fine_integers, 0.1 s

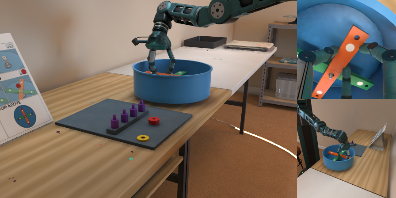R 529 342 87, -2 0 -100, 73 -68 -1, 48, tips 0 -26 154, 31 18 153, -31 18 153. Base. Camera -633 684 370, 92 -24 -31, -25 -97 1
52852,34156,8728,-28719,-12488,196,4821,0,-2608,15405,3077,1777,15300,-3084,1781,15306,0,0,0

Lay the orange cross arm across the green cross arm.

52857,34167,8515,-28774,-12363,197,3292,0,-1556,15024,2906,1736,15223,-2940,1682,15244,5,0,-1
